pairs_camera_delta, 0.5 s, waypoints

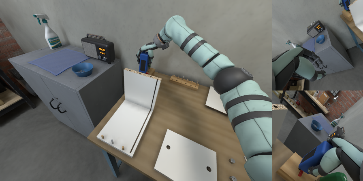R 41 -148 562, -11 76 65, -89 -36 27, 41, tips 8 11 104, 18 64 106, 3 66 106. L -402 -3 183, -5 73 68, -2 68 -73, 18, tips 13 -24 104, 20 -55 105, 5 -55 105. Base. Head -14 32. Camera 442, 5 -74 -68

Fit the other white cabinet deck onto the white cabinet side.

R: position x=+0 y=+0 z=+0 grip=+23 thumb thumb_x=+4 thumb_y=-10 thumb_z=+0 index index_x=+0 index_y=+14 index_z=-1 middle middle_x=+0 middle_y=+11 middle_z=-1 | L: position x=+0 y=+0 z=+0 thumb thumb_x=+0 thumb_y=+1 thumb_z=+0 middle middle_x=+0 middle_y=+0 middle_z=+0 | base forward=+0 left=+0 turn_left=+0.0
